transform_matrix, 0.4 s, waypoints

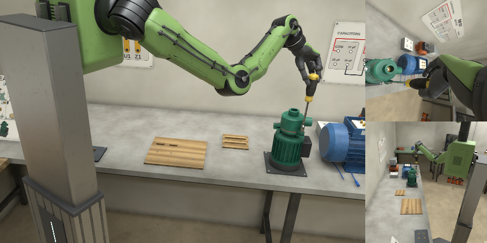R 609 -492 384, -17 -48 -86, 98 -21 -8, 35, tips 16 21 124, 24 72 126, 6 71 125, -10 41 61. Base. Camera -530 -760 767, 72 52 -46, 60 -80 2
matrix: 0.138 0.975 -0.172 0.609 0.852 -0.206 -0.482 -0.492 -0.505 -0.080 -0.859 0.384; gripper: 0.035; thumb: 0.016 0.021 0.124; index: 0.024 0.072 0.126; middle: 0.006 0.071 0.125; ring: -0.010 0.041 0.061
base: 0.000 0.000 0.000

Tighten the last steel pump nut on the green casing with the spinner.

matrix: -0.019 0.995 -0.102 0.610 0.791 -0.047 -0.609 -0.491 -0.611 -0.092 -0.786 0.383; gripper: 0.034; thumb: 0.015 0.022 0.124; ring: -0.010 0.041 0.066
